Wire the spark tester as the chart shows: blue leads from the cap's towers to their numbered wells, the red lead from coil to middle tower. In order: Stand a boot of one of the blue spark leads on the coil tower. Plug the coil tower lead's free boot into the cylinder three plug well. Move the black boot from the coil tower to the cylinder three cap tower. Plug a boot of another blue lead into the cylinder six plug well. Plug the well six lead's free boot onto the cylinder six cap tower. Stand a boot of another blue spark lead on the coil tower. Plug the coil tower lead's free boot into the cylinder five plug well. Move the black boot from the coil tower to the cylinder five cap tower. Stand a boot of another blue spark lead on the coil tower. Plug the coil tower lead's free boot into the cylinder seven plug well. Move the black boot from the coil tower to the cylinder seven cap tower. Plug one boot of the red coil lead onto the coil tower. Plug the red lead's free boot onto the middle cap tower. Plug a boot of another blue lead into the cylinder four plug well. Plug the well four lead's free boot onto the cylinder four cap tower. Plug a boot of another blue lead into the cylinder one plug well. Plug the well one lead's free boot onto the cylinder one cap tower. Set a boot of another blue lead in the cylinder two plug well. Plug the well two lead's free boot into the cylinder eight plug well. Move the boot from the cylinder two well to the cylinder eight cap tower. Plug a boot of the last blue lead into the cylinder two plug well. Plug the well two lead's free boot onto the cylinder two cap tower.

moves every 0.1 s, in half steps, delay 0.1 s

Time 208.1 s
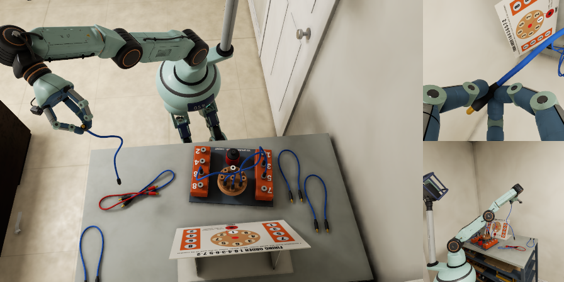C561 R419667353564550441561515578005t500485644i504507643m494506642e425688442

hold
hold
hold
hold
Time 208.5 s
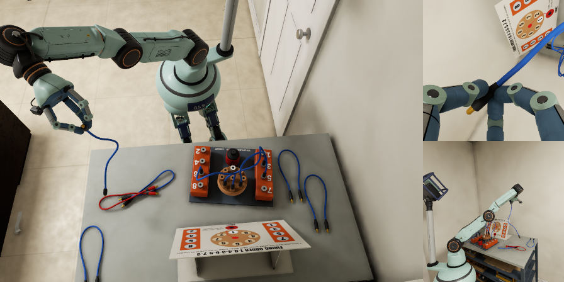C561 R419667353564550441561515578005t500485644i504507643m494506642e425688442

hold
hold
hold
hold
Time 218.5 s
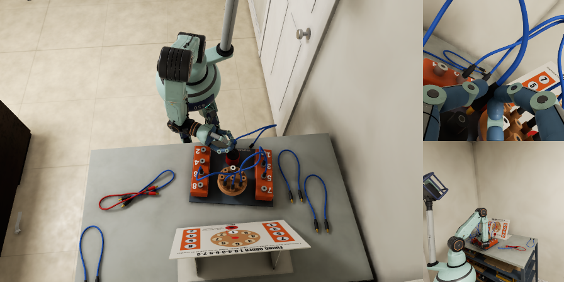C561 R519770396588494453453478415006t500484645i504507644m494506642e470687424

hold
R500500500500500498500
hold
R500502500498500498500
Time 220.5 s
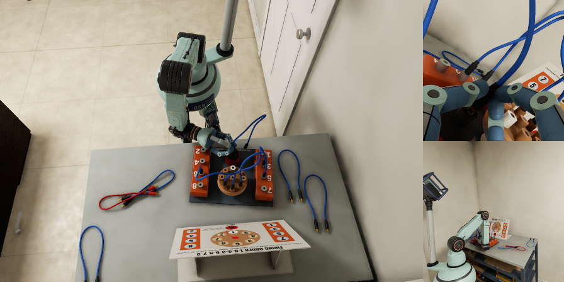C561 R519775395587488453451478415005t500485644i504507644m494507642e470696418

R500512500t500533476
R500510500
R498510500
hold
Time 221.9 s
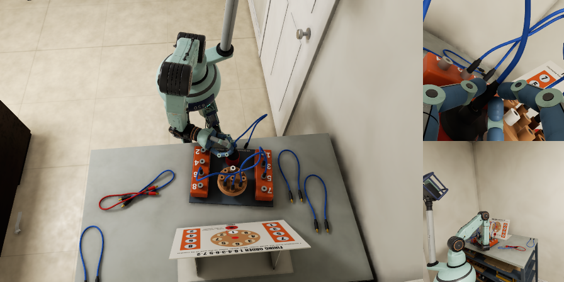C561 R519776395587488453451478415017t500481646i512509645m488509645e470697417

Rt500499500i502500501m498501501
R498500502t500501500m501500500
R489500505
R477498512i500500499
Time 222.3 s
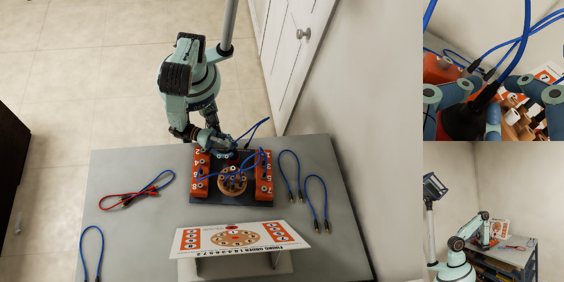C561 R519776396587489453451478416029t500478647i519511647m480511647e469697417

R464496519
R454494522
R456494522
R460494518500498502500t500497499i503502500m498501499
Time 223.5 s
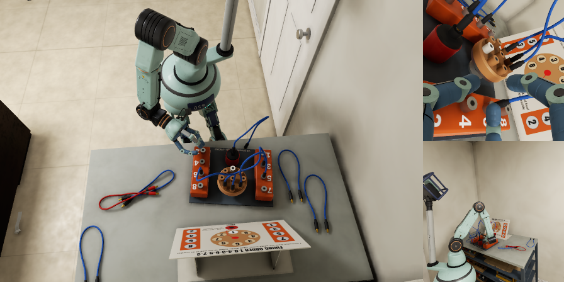C561 R483771393576533444457461418034t500475647i521513646m479512646e456668446

R464506474505524551500
R482512476505524551500
R498518480507520553500
R511524489511518553500
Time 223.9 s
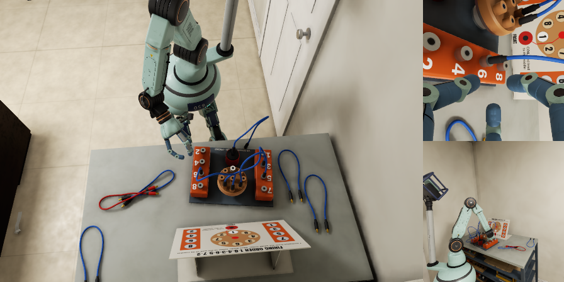C561 R474772387547559435461448424034t500475647i521513646m479512646e468658459

R518524498515514552500
R520520506519510548500
R523512516524506545500
R522502520528504539500
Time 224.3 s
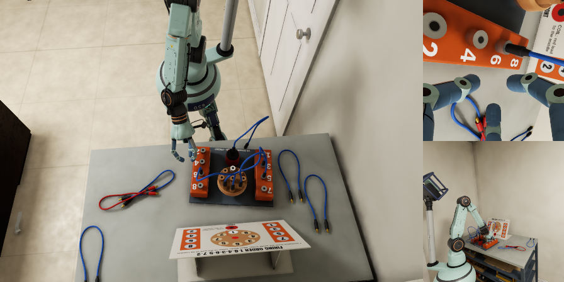C561 R476778387514578439474443422034t500475647i521513646m479512646e479654467

R514494517524502526500
R515490516519500514500
R521492514516498504500e505496513
R519490508516498504500
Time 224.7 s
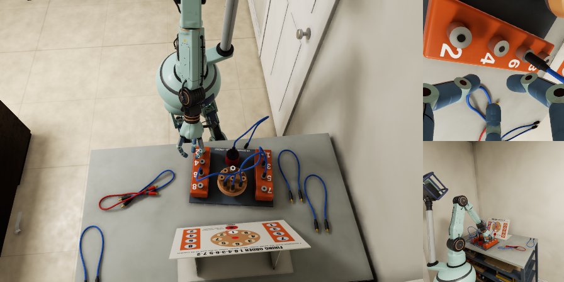C561 R479777392496588453484453413034t500475647i521513646m479512646e483652471

R524490516518498504500
R526470517514496501500
R544470518524494498500
R566454525531488493500
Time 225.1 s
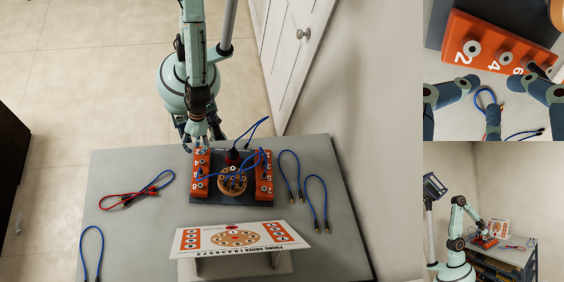C561 R484774395494593463486463408034t500475647i521513646m479512646e483652475

R565450531527486489500
R554458525521488486500
R529478511511492491500
R510494501
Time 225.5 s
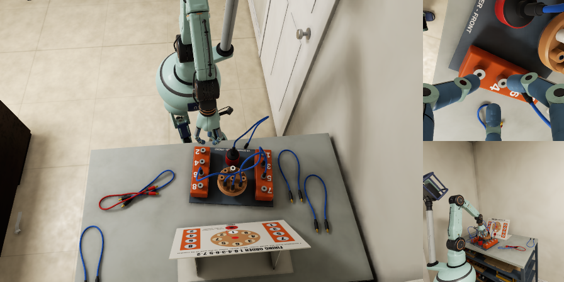C561 R497765401503598482493482402034t500475647i521513646m479512646e483651480

hold
hold
hold
hold
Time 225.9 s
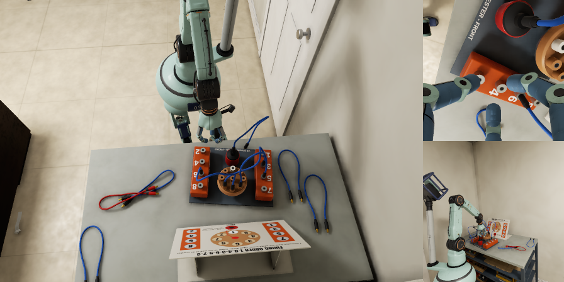C561 R499764401505598483494483402034t500475647i521513646m479512646e483651480

R498502500
R498502500
hold
hold
R516506522494496503500
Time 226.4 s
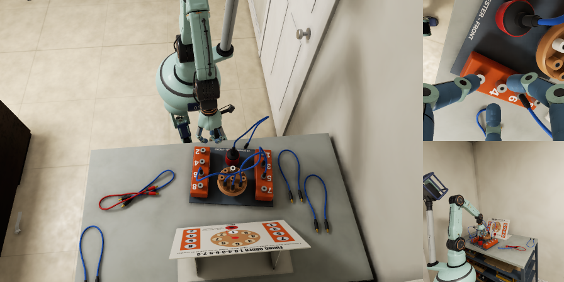C561 R498764401505598483494483402034t500475647i521513646m479512646e483651480

R534514544485490507500
R550516561479484510500
R557518570479482512500
R564520567479482510500
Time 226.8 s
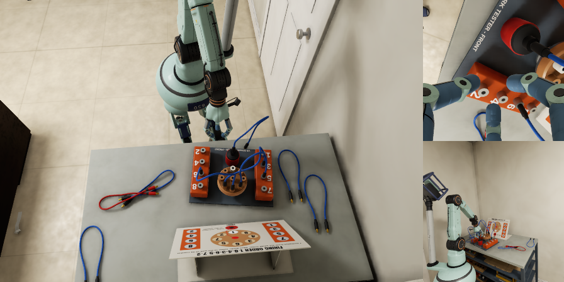C561 R506767411501596472504472404034t500475647i521513646m479512646e482649487

R567520557481486508500
R568518547485488509500
R568518539487490509500
R571518535487490507500
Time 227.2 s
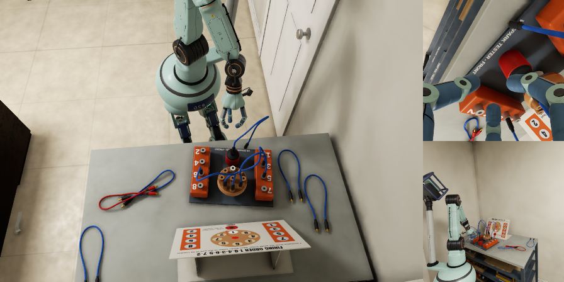C561 R521771423497591459517460410034t500475647i521513646m479512646e480649489

R569516533487490507500
R559512530489492505500
R546510525492494503500
R523506512
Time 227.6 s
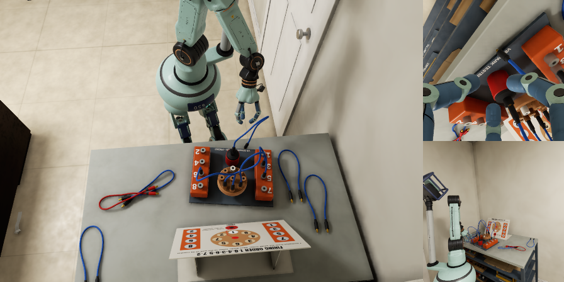C561 R534774429495587450525453415034t500475647i521513646m479512646e489651484

R506502503
R500500500500500500500
hold
hold
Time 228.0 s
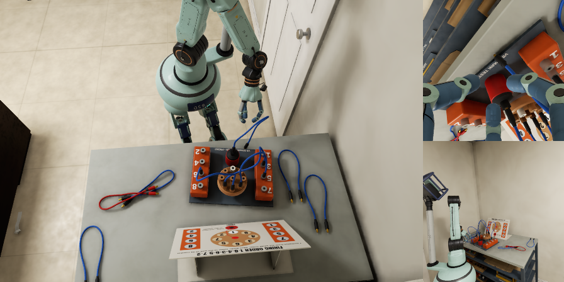C561 R536774430495586449526452416034t500475647i521513646m479512646e491651483

R498518484502494504500t500502500
R497538468501486506500t500501500
R500552458499482508500
R499556454499480508500
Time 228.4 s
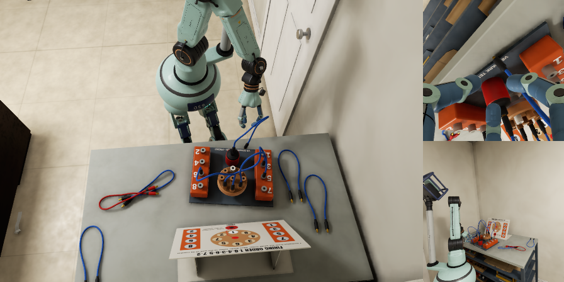C561 R536780426496586449533453418033t500476647i521513646m479512646e495653480

R501554454499484506500
R500548458500490504500
R502540462
R503534468498498500500
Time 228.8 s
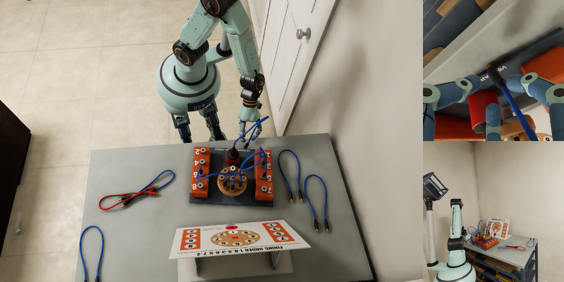C561 R536791416497586449543455422033t500476647i521513646m479512646e506658469

R502526478
R501518486
R499510494
hold
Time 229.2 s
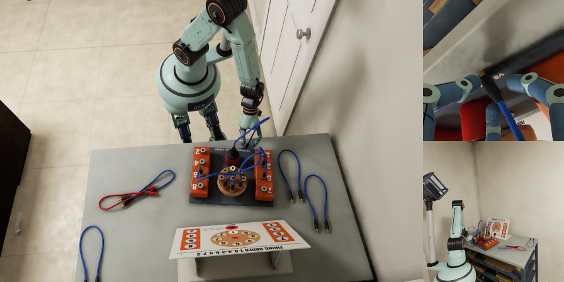C561 R537796411497586448544454422033t500476647i521513646m479512646e510663463

R500500500
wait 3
R502498500
hold
hold
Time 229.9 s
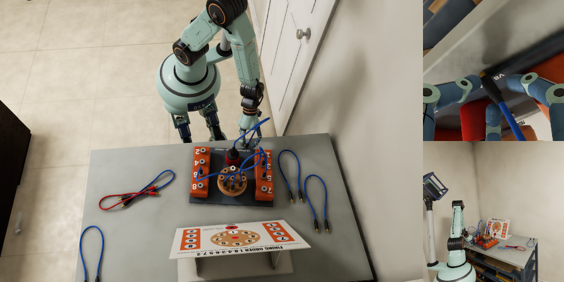C561 R537796411497585448544454422033t500476647i521513646m479512646e511663463

hold
R500500496t500505500i496498501m503498501
R503500494t500511500i491495501m509495501
Ri490494500m510494500
R500500498t500510496i487492494m513493494
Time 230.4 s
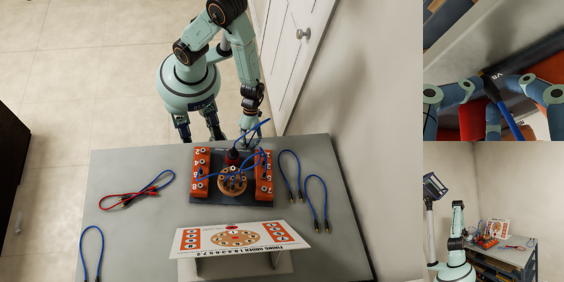C561 R537796411497585448544454422025t500481647i518511647m482511647e511663463

Rt500503497i495497496m505497496
Rt500508497i492495496m508496496
Ri491496497
Rt500509497i490495496m509496496
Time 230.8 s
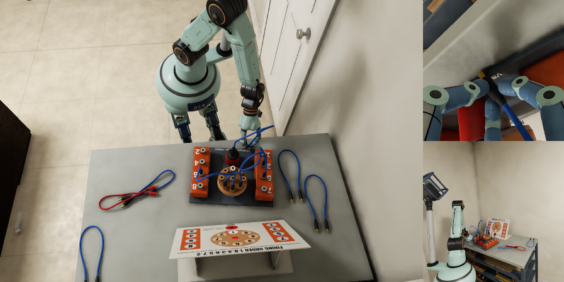C561 R537796410497586448544454422013t500486646i513507646m487507645e511663463

Rt500509496i489494494m511494495
Rt500510496i488493494m512494494
Rt500510495i487493492m513493493
Rt500511495i485492492m514493493
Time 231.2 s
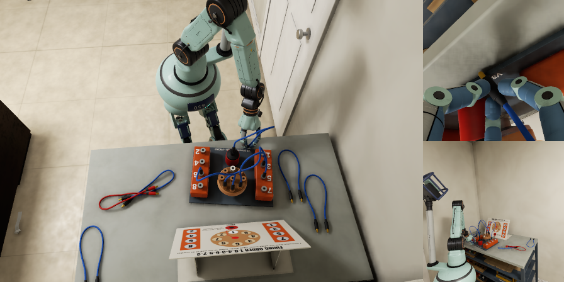C561 R537796410497586448544454422012t500487646i513507646m488506646e511663463

Ri486493492m513493493
Rt500505498i494497497m506497497
Rt500499500i501500500m499500500
Rt500497500i502501500m498501500
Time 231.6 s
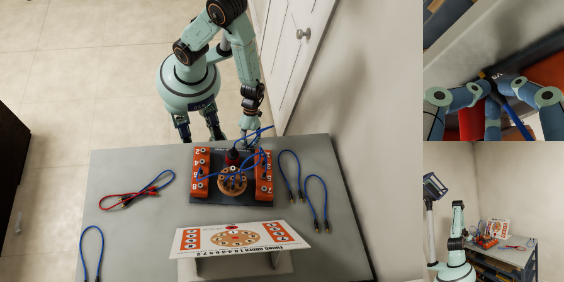C561 R537796410497586448544455422012t500487646i513507646m488506646e511663463

Ri502501500m498501500
hold
hold
R500500496510502503500
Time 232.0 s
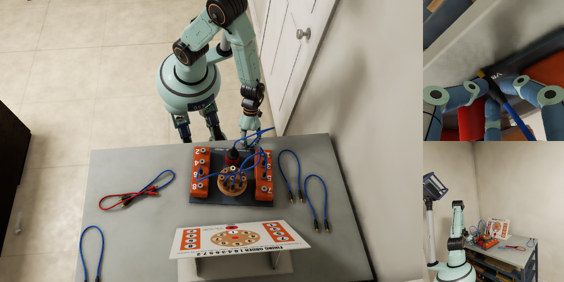C561 R537796410497586448544454422017t500485646i515508647m485507646e511663463

R501500492521506508500i499500500
R503498490527508509500
R505498490529508509500
R505498490529506509500
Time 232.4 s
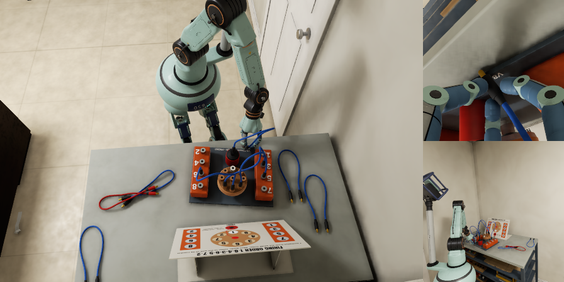C561 R537796409492591460542467416017t500484646i515508647m485508646e510663461

R503500492529506509500
R502500496521504506500
R502500498510502501500
hold
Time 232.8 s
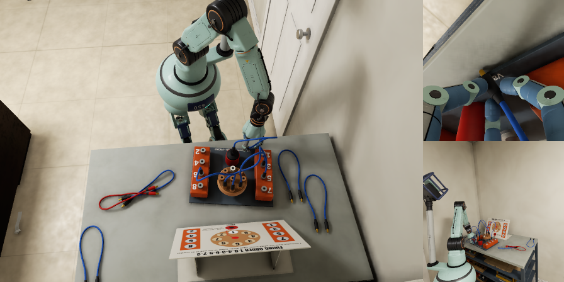C561 R538796408485597479540487409017t500484647i515508647m485508646e511666457

Rt500502500i498499500m502500500
Rt500510496i488493494m513494494
Rt500524486i471483478m529484478
Rt500531478i464479466m535480467
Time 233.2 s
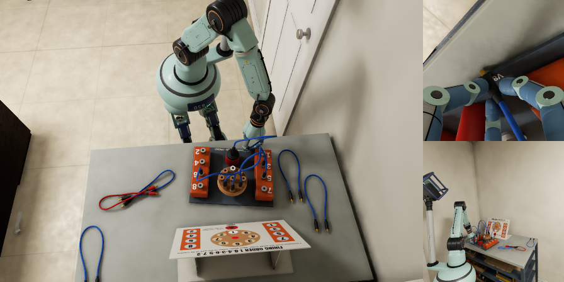C561 R538796408485597480539488409013t500486646i513507646m488507646e511666457

Rt500530478i464480465m534481467
Rt500532475i461479460m537481462
Ri461478459m537480462
hold
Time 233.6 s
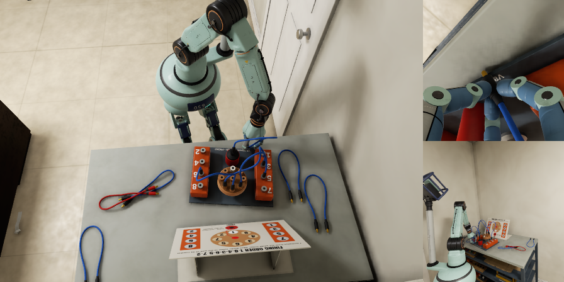C561 R538796409485597480539488409008t500489644i512506645m490504644e511666457

hold
Rt500521486i471483476m528486478
Rt500505497i492495496m508496496
Rt500499500i501501500m499501500
Rt500499500
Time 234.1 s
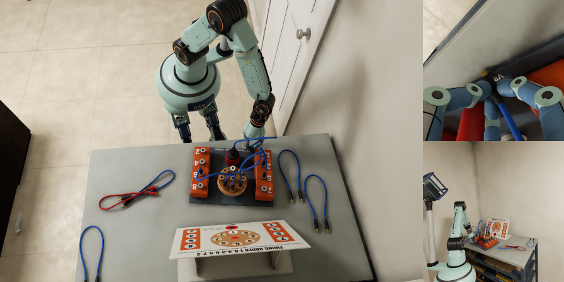C561 R538796408485597480539488409009t500488644i512506645m489505644e511666457

R500502498502500500500
R500502496508498497500
R501502494515496493500
R501502492517494494500t500501499
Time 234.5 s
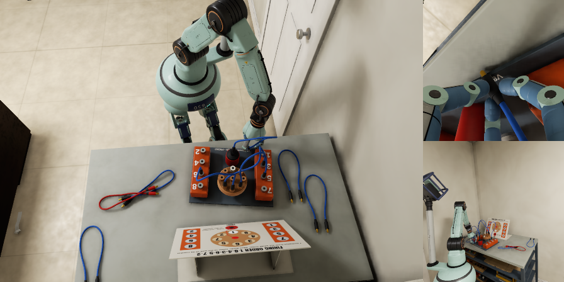C561 R538796408486597483540490409013t500486645i514508646m488506645e510666456

R501502494515496493500i498499499m501499499
R500502496509498495500t500502499
hold
hold
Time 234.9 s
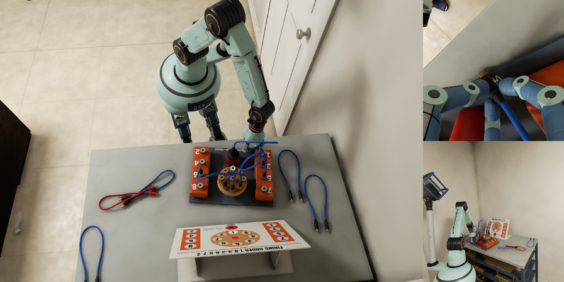C561 R538797407491599493542497409013t500486644i514508646m488506644e509667454

Rt500504498i489494494m509496496
Rt500518489i473485480m525487482
Rt500530479i462478463m536480465
Rt500531477i461479461m537481463
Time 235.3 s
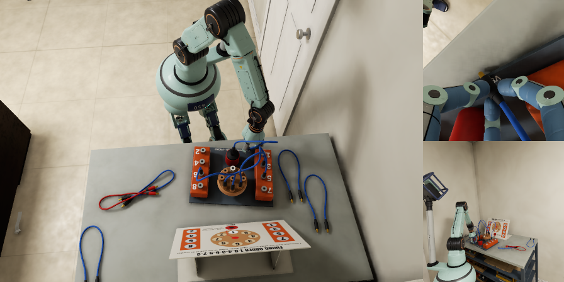C561 R538797407491599493542497409010t500487643i512506645m489504644e509667454

hold
Rt500529478
hold
hold
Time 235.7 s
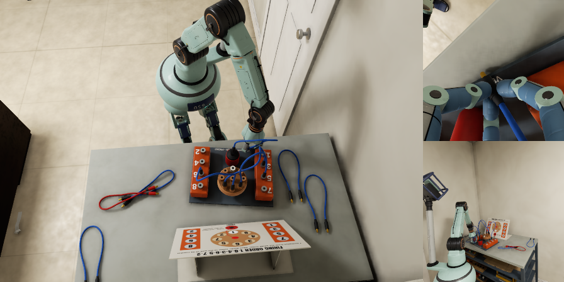C561 R538797408491599493542498409007t500489643i511506644m490503643e509667454

Rt500520487i472484478m527488479
Rt500505497i492496496m507497496
Rt500499500i501501500m499500500
Rt500497500i502502500m497501500
Rt500494500i505503499m494504500
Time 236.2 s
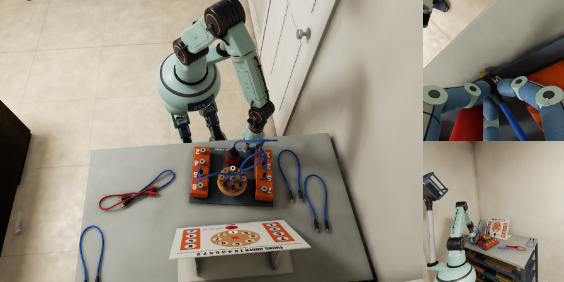C561 R538797407491599493542497409011t500487643i513507645m488504644e509667454

R500500500t500490502i507504500m492507501
Rt500488503i507504501m493507502
Rt500493503i504503502
Rt500498502m498503502
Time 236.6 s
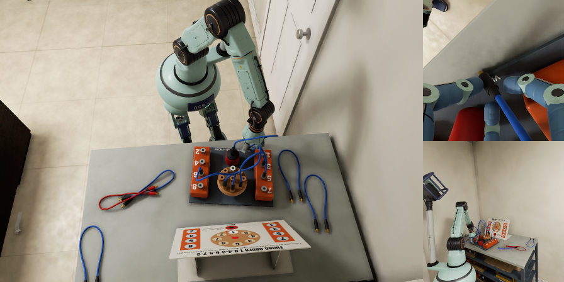C561 R538797407491599493542497409029t500477645i519511645m481509645e509667454

Ri501501501
Rt500501500m499501501
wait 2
R498504504t500501500i499500500m501500500
R497506506t500509497i489494495m511494495
